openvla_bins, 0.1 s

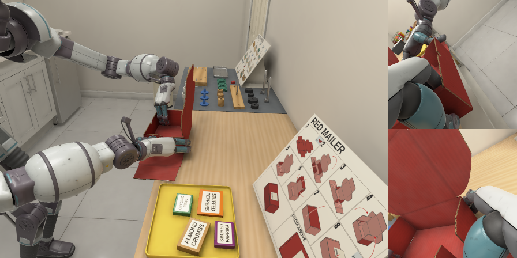R -110 50 1084, 0 -5 100, 99 10 1, 119, tips 21 -40 134, 30 147 141, 5 144 147. L -130 -37 1287, 12 92 37, 10 -38 92, 4, tips 21 -50 152, 29 -73 153, 6 -74 153. Base. Camera 1460, 3 -88 -47

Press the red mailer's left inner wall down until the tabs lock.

129 128 128 128 126 127 255 128 128 128 128 128 128 128 128 128 127 128 128 128 126 127 0 128 128 128 128 128 128 128 128 128 128 128 128
